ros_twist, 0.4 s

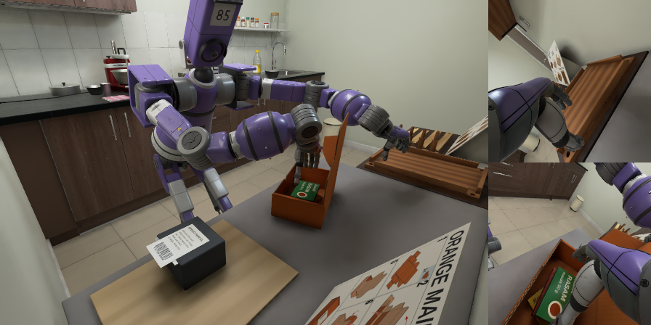R 522 103 864, 2 -2 -100, -42 91 -2, 96, tips 15 -21 118, 21 114 119, 4 116 120, -13 116 116. L 638 481 872, -8 36 -93, -34 -89 -31, 63, tips 15 -8 124, 21 -86 126, 4 -86 125, -12 -86 122. Base. Camera 959 -481 1238, -71 56 -43, 62 78 0

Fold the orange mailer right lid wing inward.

right_twist: {linear: {x: -0.001, y: -0.001, z: 0.006}, angular: {x: 0.00, y: 0.00, z: 0.00}}
right_gripper: {position: 0.096}
right_thumb: {thumb_x: 0.000, thumb_y: 0.000, thumb_z: 0.000}
right_index: {index_x: 0.000, index_y: 0.000, index_z: 0.000}
right_middle: {middle_x: 0.000, middle_y: 0.000, middle_z: 0.000}
right_ring: {ring_x: 0.000, ring_y: 0.000, ring_z: 0.000}
left_twist: {linear: {x: 0.000, y: 0.000, z: 0.000}, angular: {x: 0.00, y: 0.00, z: 0.00}}
left_gripper: {position: 0.063}
left_thumb: {thumb_x: 0.006, thumb_y: -0.002, thumb_z: 0.001}
left_index: {index_x: 0.000, index_y: 0.000, index_z: 0.000}
left_middle: {middle_x: 0.000, middle_y: 0.000, middle_z: 0.000}
left_ring: {ring_x: 0.000, ring_y: 0.000, ring_z: 0.000}
cmd_vel: {linear: {x: 0.000, y: 0.000}, angular: {z: 0.000}}
